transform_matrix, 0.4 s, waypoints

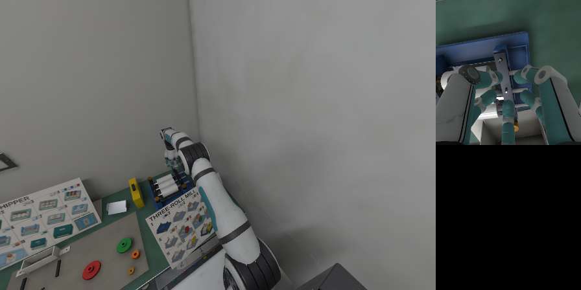R 780 -15 191, 0 0 -100, -89 -45 0, 38, tips 0 -27 146, 26 -9 147, 16 22 147, -16 22 146, -25 -8 147. Base. Camera 17 139 906, 67 -44 -60, -55 -83 0
matrix: 0.450 -0.893 -0.001 0.780 -0.893 -0.450 -0.002 -0.015 0.002 0.002 -1.000 0.191; gripper: 0.038; thumb: 0.000 -0.027 0.146; index: 0.026 -0.009 0.147; middle: 0.016 0.022 0.147; ring: -0.016 0.022 0.146; little: -0.025 -0.008 0.147
base: 0.000 0.000 0.000

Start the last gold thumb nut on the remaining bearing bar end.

matrix: 0.795 -0.607 -0.005 0.729 -0.607 -0.795 -0.003 0.094 -0.002 0.006 -1.000 0.198; index: 0.026 -0.009 0.146
